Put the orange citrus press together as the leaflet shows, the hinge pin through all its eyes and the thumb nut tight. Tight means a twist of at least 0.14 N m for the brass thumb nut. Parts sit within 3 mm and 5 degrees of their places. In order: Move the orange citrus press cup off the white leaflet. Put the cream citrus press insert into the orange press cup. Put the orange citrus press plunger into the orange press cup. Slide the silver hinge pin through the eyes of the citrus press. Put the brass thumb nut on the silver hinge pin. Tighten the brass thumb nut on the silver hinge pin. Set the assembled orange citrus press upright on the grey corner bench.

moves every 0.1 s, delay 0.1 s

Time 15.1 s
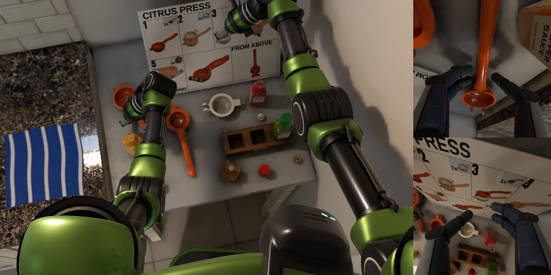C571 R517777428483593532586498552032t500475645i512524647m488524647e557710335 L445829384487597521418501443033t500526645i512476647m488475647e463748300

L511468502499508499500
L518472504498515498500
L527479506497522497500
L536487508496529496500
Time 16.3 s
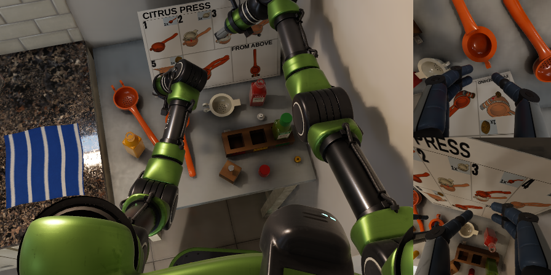C571 R517777428483593532586498552032t500475645i512524647m488524647e557710335 L477816392509599508405506530033t500526645i512476647m488475647e470749298

L541497501499537503500
L541497500500537503500
L541497500500537504500
L540498500500537504500
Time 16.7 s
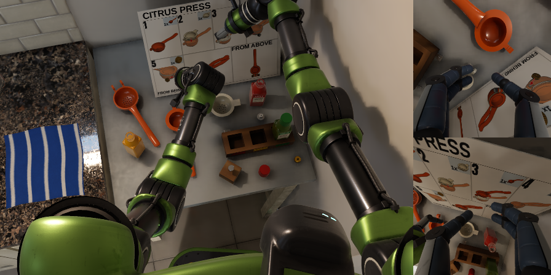C571 R517777428483593532586498552032t500475645i512524647m488524647e557710335 L492815392508600502427504568033t500526645i512476647m488475647e474749297

L539498500501535504500
L536499500501532503500
L530499500501527503500
L522500500501521502500
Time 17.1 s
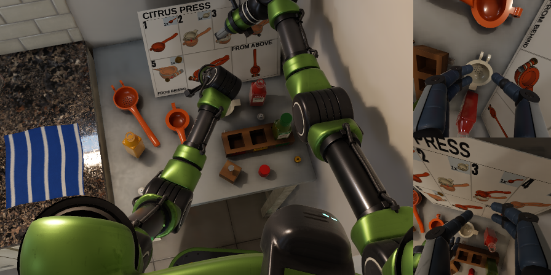C571 R517777428483593532586498552032t500475645i512524647m488524647e557710335 L505815393503600500463501593033t500526645i512476647m488475647e477748297

L514500500501514501500
L507500499
hold
L500500499500500500500
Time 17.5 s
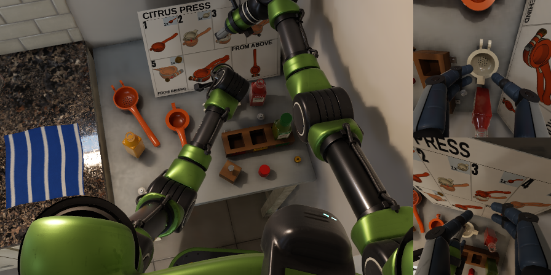C571 R517777428483593532586498552032t500475645i512524647m488524647e557710335 L512815393500600500482500598033t500526645i512476647m488475647e479748297

hold
hold
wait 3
L499499498
hold
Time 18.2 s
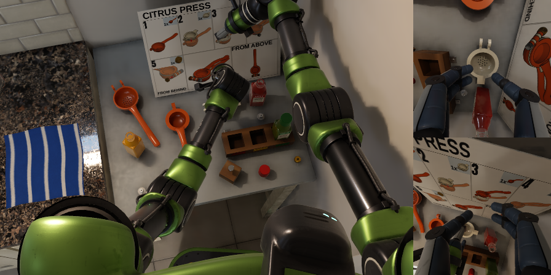C571 R517777428483593532586498552032t500475645i512524647m488524647e557710335 L512815393500600500482500598033t500526645i512476647m488475647e479748297

hold
hold
Lt500504500i500496500m500497499
Lt500512500i500488500m500488499
Lt500520500i500480500m500480500
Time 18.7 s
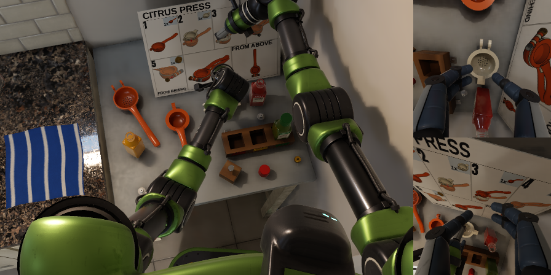C571 R517777428483593532586498552032t500475645i512524647m488524647e557710335 L511815393500600500482500598034t500526645i512475647m488475647e478748297

Lt500525500i500475500m500474500
Lt500524500i500476500m500476500
Lt500516500
hold
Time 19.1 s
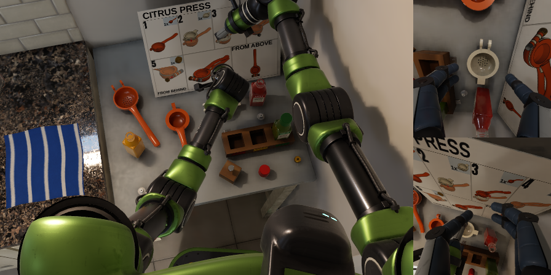C571 R517777428483593532586498552032t500475645i512524647m488524647e557710335 L511815393500600500482500598090t500554646i512448647m488447647e478748297

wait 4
L500500499
L500501499
L500507499
L499514500
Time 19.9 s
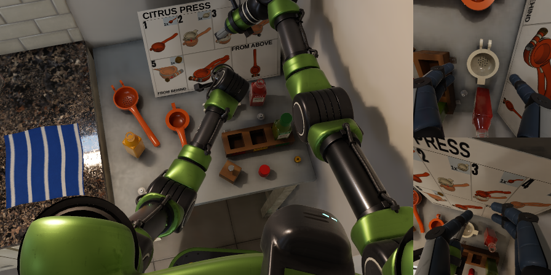C571 R517777428483593532586498552032t500475645i512524647m488524647e557710335 L511815393500600500482500598099t500559646i512443647m488443647e479748297

L499522500
L499526500
L500525499500501500500
L500521499
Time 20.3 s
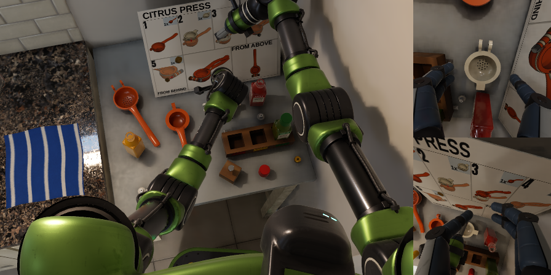C571 R517777428483593532586498552032t500475645i512524647m488524647e557710335 L511822393500600500482500598099t500559646i512443647m488443647e479747299

L500514499
L500509498
L500504499
hold
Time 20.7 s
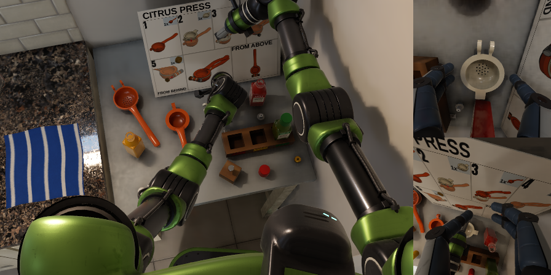C571 R517777428483593532586498552032t500475645i512524647m488524647e557710335 L511828393500600500483500599099t500559646i512443647m488443647e480746301

hold
hold
Lt500493500i500507500m500508500
Lt500488500i500511500m500512500
Lt500488500i500511500m500512500
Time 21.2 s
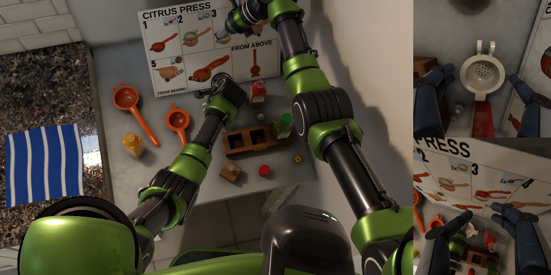C571 R517777428483593532586498552032t500475645i512524647m488524647e557710335 L511829393500600500483500599093t500556646i512445647m488446647e480746301

Lt500488500i500511500m500512500
Lt500488500i500511500m500512500
Lt500499500i500501500m500501500
Lt500494500i500503500m500505500
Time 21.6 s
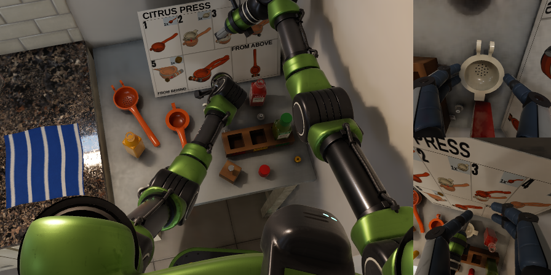C571 R517777428483593532586498552032t500475645i512524647m488524647e557710335 L511829393500600500483500599074t500546646i512455647m488455647e480746301

Lt500489499i500506500m500509500
Lt500485498i500509499m500511499
Li500511499m500513499
Lt500486499
Lm500514499
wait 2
L500496499
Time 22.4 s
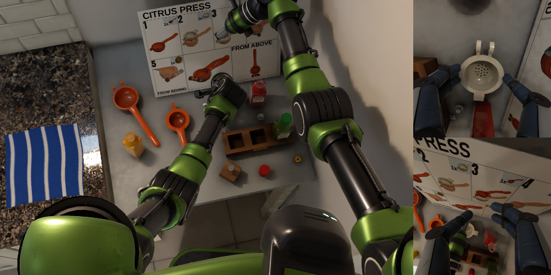C571 R517777428483593532586498552032t500475645i512524647m488524647e557710335 L511829393500600500483500599073t500545645i512455647m488455647e480746301

L500492499
L499484498500499500500
L498477498500497500500
L494472498499491498500
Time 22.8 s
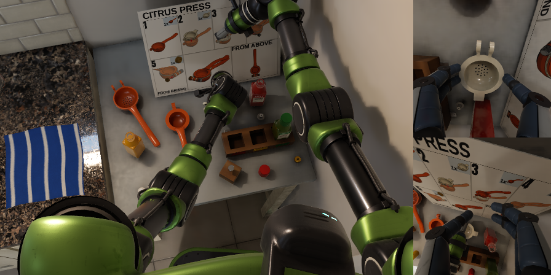C571 R517777428483593532586498552032t500475645i512524647m488524647e557710335 L511827394500600500483500599073t500545645i512456647m488455647e480746300

L489471499499483495500
L482475499499472491500
L476481499498462489500
L471488499498454487500
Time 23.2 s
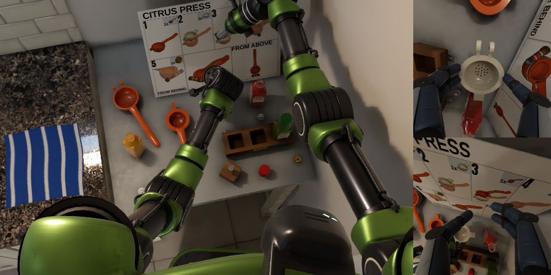C571 R517777428483593532586498552032t500475645i512524647m488524647e557710335 L507817393507600500460503592073t500545645i512456647m488455647e478748298

L469491499498450486500
L467493498498448486500
L467494498498447486500
L468494497498447487500
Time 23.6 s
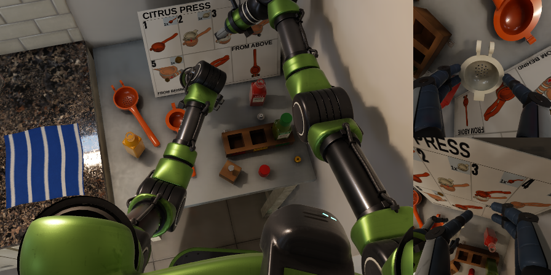C571 R517777428483593532586498552032t500475645i512524647m488524647e557710335 L496814393523597507416516553073t500545645i512456647m488455647e473749297

L468495497498447487500
L469494497498447487500
L469495497498446487500
L470495497497446488500
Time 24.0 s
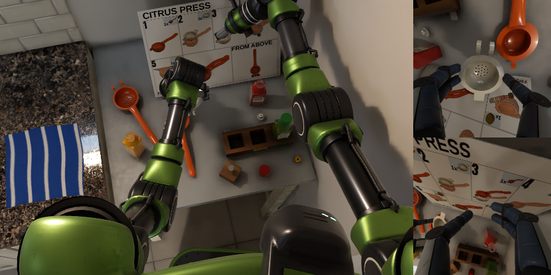C571 R517777428483593532586498552032t500475645i512524647m488524647e557710335 L485812393529593523406532492073t500545645i512456647m488455647e469749296

L470496497497447488500
L471497497496447488500
L471498497496447488500
L472498497495446489500
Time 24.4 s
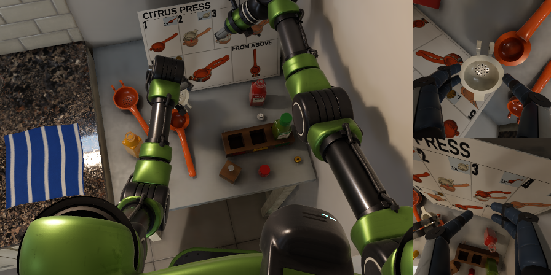C571 R517777428483593532586498552032t500475645i512524647m488524647e557710335 L475811392523590537436543436073t500545645i512456647m488455647e465750296

L473498497495446489500
L473499497494447489500
L474500498494447489500
L474500499494447489500
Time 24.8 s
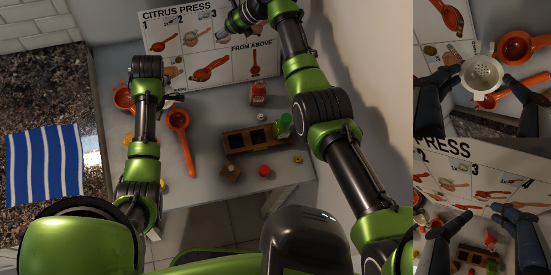C571 R517777428483593532586498552032t500475645i512524647m488524647e557710335 L465811392509590542494543410073t500545645i512456647m488455647e462749297

L474501499493447489500
L474501499493447489500
L475501500493447488500
L476501502493446489500
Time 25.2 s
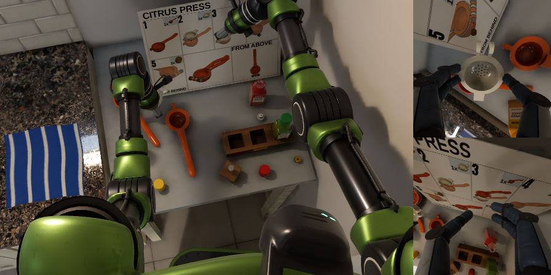C571 R517777428483593532586498552032t500475645i512524647m488524647e557710335 L455811392495593536556532423073t500545645i512456647m488455647e458748299

L477502505492446489500
L478503507492447489500
L479504510492447488500
L481505512492447488500
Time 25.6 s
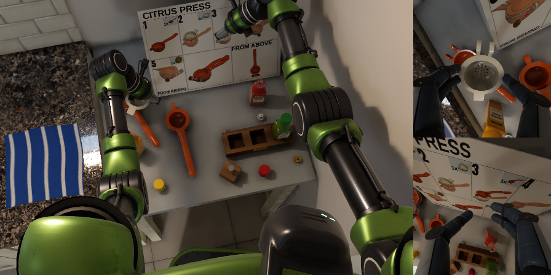C571 R517777428483593532586498552032t500475645i512524647m488524647e557710335 L447813394489597521595516472073t500545645i512456647m488455647e454747302

L482506514492447489500
L484506514492451490500
L486506513493456491500
L489504511495466492500
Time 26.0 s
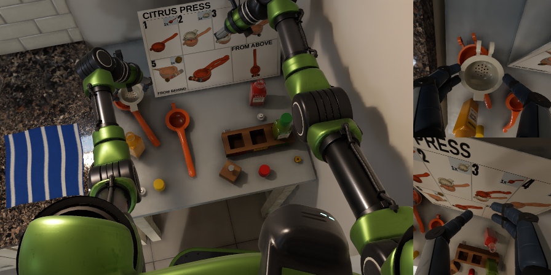C571 R517777428483593532586498552032t500475645i512524647m488524647e557710335 L440815399495600505594504533073t500545645i512456647m488455647e449744307

L493502507497476495500
L497500503499487497500
hold
hold
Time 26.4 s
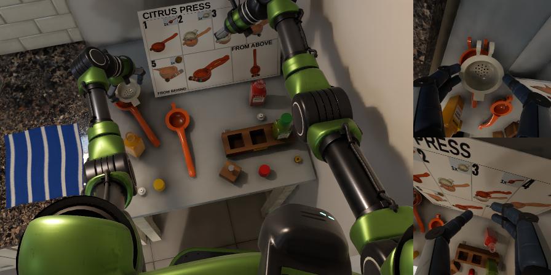C571 R517777428483593532586498552032t500475645i512524647m488524647e557710335 L438817402501600500582500557073t500545645i512456647m488455647e447741310

hold
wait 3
L502498499
hold
hold
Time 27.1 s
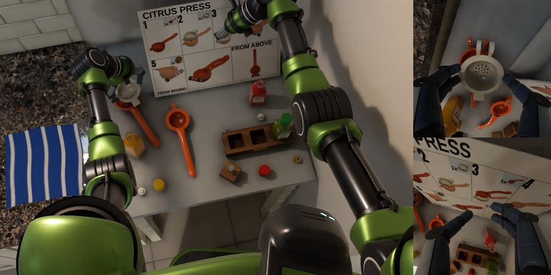C571 R517777428483593532586498552032t500475645i512524647m488524647e557710335 L438817402501600500582499558073t500545645i512456647m488455647e447742310

hold
L498502497499500500500
L494506495
L492510494498499500500
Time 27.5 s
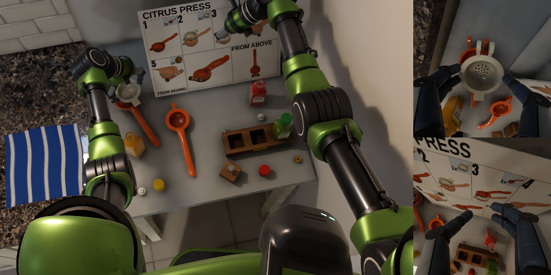C571 R517777428483593532586498552032t500475645i512524647m488524647e557710335 L438817401501600499582500558073t500545645i512456647m488455647e447741310

L493512494
L496510496
L499507498500500501500
hold
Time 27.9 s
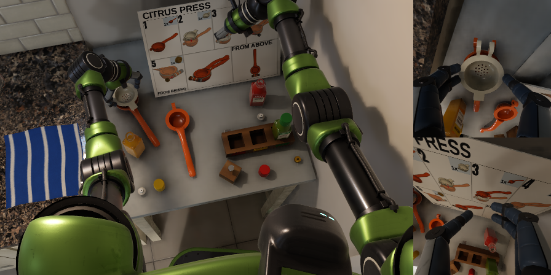C571 R517777428483593532586498552032t500475645i512524647m488524647e557710335 L435822400501600498581501558073t500545645i512456647m488455647e446740311

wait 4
L501499498
hold
L501501499501501499500
L500502499
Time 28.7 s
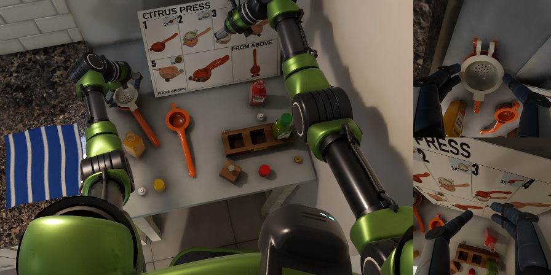C571 R517777428483593532586498552032t500475645i512524647m488524647e557710335 L435822400500600498581501558073t500545645i512456647m488455647e446740311

L500504499
L500504498
L501503499
L501502498
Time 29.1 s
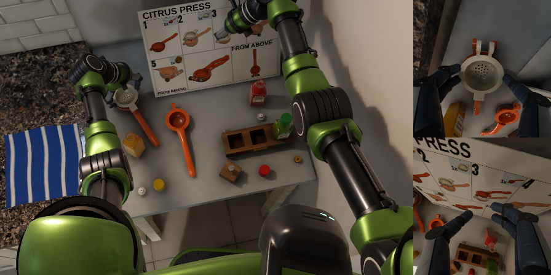C571 R517777428483593532586498552032t500475645i512524647m488524647e557710335 L435824400501600499582500557073t500545645i512456647m488455647e445740312

hold
hold
L501499499
hold
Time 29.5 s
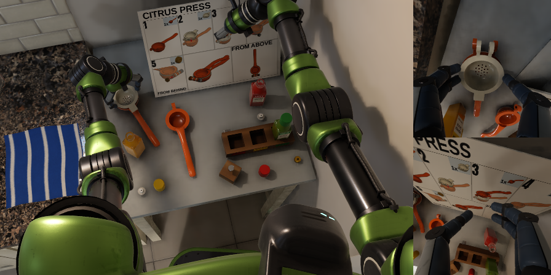C571 R517777428483593532586498552032t500475645i512524647m488524647e557710335 L435825400501600499582500557073t500545645i512456647m488455647e445739312

hold
hold
L501500499
L501501498
L501503498
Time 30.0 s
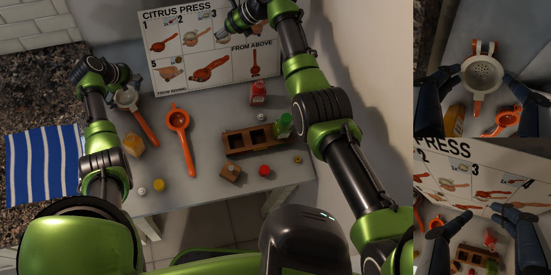C571 R517777428483593532586498552032t500475645i512524647m488524647e557710335 L435825400501600499582500557073t500545645i512456647m488455647e445739313

L501504499
L501504499
L501504499500499501500
L502504498
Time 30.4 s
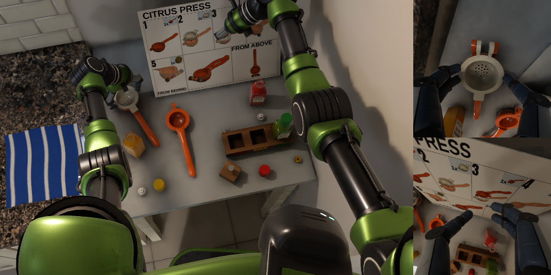C571 R517777428483593532586498552032t500475645i512524647m488524647e557710335 L435827400501600499582500558073t500545645i512456647m488455647e444738314

L502504498
L501498498
L501498498
hold
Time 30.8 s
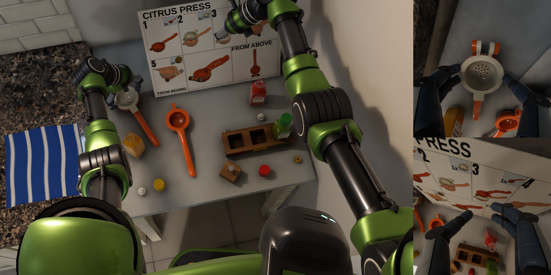C571 R517777428483593532586498552032t500475645i512524647m488524647e557710335 L435827400500600499581501558072t500545645i512456647m488455646e445738314

hold
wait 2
Lt500487499m500512499
Lt500494500i500505500m500506500
Lt500501500i500499500m500499500
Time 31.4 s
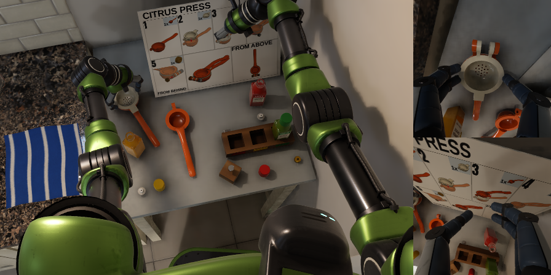C571 R517777428483593532586498552032t500475645i512524647m488524647e557710335 L435827400500600498581501558073t500545645i512456647m488455647e445738314

Lt500502500i500498500m500498500
Lt500503500i500497500m500497500
Lt500503500i500496500m500496500
Lt500508500i500493500m500493500
Lt500506500m500495500
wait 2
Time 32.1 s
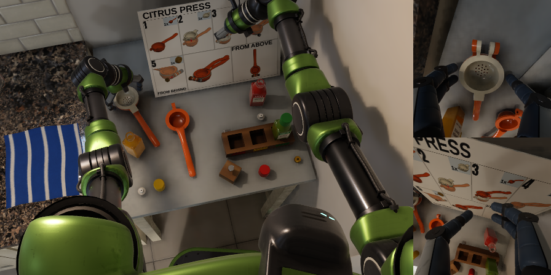C571 R517777428483593532586498552032t500475645i512524647m488524647e557710335 L435828400500600498581501558088t500553645i512449647m488448647e445738314

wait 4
L501497498
L501492498
L501486498
L503479498500501500500
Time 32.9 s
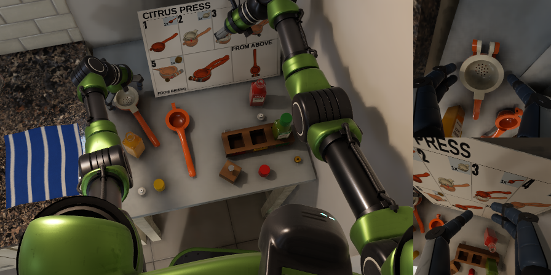C571 R517777428483593532586498552032t500475645i512524647m488524647e557710335 L435826400500600499581501558090t500554645i512447647m488447647e445739313

L506472497
L515471492500503500500
L526474487500506500500
L539483480500509500500
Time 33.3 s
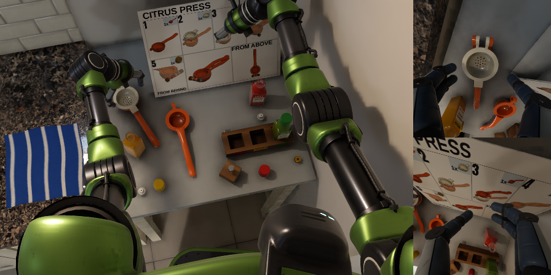C571 R517777428483593532586498552032t500475645i512524647m488524647e557710335 L438818399500600499583500556090t500554645i512447647m488447647e447742309

L550491475500512500500
L559497471500514500500
L563500469500515499500
L560502470501514499500
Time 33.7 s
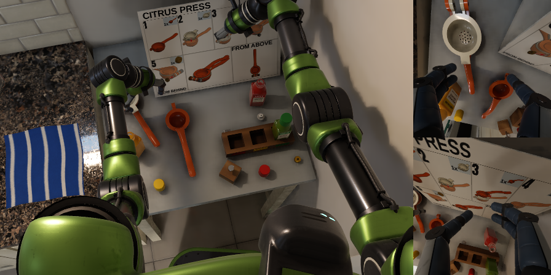C571 R517777428483593532586498552032t500475645i512524647m488524647e557710335 L452814392500600499589501546090t500554645i512447647m488447647e454748300

L554503472501513499500
L543502477501510500500
L532501483500507500500
L520500490500504500500
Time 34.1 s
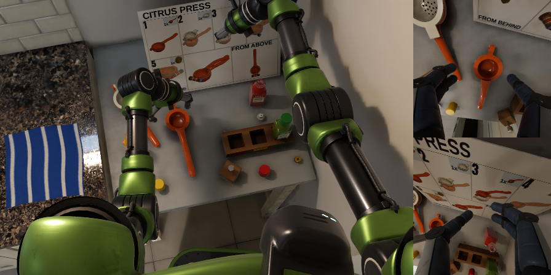C571 R517777428483593532586498552032t500475645i512524647m488524647e557710335 L473815382500600500595500530090t500554645i512447647m488447647e460752290

L510500495
L503499498500501499500
hold
L500499499
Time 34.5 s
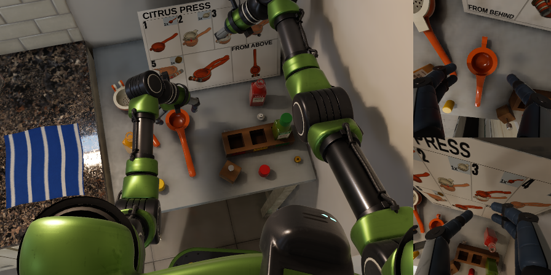C571 R517777428483593532586498552032t500475645i512524647m488524647e557710335 L477816380500600500596500527090t500554645i512447647m488447647e461753288

hold
L501503499t500503500i500497500m500497500
L501509500
L501517500
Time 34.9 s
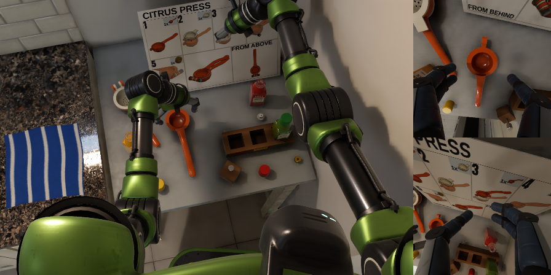C571 R517777428483593532586498552032t500475645i512524647m488524647e557710335 L477816380501600500596499527092t500555645i512446647m488446647e461753289

L500525501500501500500
L500528501
L500526500
L501519499
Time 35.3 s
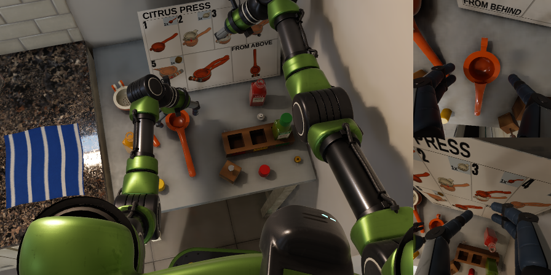C571 R517777428483593532586498552032t500475645i512524647m488524647e557710335 L477824381501600500596500527095t500557645i512444647m488445647e461752291

L501512499
L501506499
hold
hold
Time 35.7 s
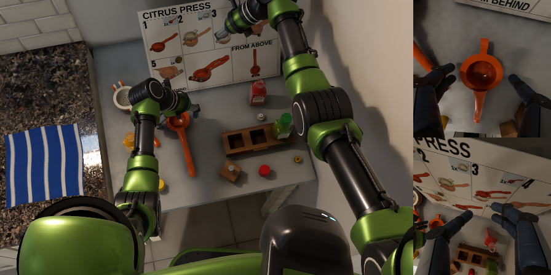C571 R517777428483593532586498552032t500475645i512524647m488524647e557710335 L477830381501600500596499527095t500557645i512444647m488445647e461751292

hold
hold
hold
L500499499
L499500499
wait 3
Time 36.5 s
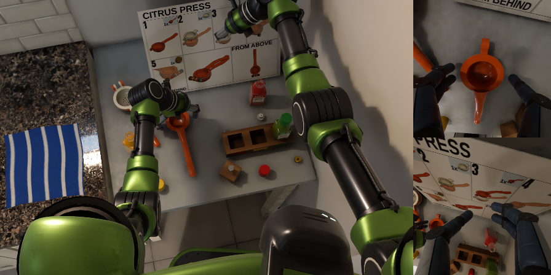C571 R517777428483593532586498552032t500475645i512524647m488524647e557710335 L477830381501600500596499526095t500557645i512444647m488445647e461751292

Lt500494500i500505500m500505500
Lt500487500i500512500m500512500
Lt500487500i500512500m500512500
Lt500487500i500512500m500512500
Lt500488500i500512500m500512500
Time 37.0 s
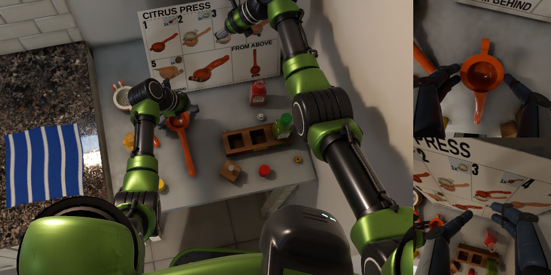C571 R517777428483593532586498552032t500475645i512524647m488524647e557710335 L477830381501600500596499527073t500545645i512455647m488455647e461751292

Lt500499500i500501500m500501500
Lt500490499i500508499m500507499
Lt500480497i500515499m500514499
Lt500474495i500520498m500519498
hold
Lt500474495i500522497m500521497
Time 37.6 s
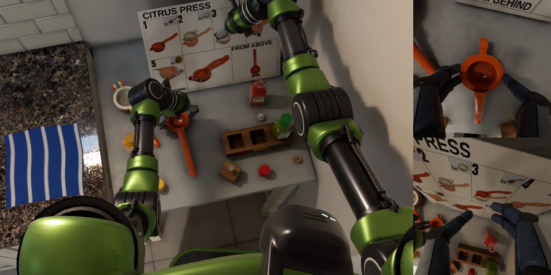C571 R517777428483593532586498552032t500475645i512524647m488524647e557710335 L477830381501600500596499526068t500542645i512457647m488458647e461751292

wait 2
L501496499
L501492499
L500484499
L498476500500499500500
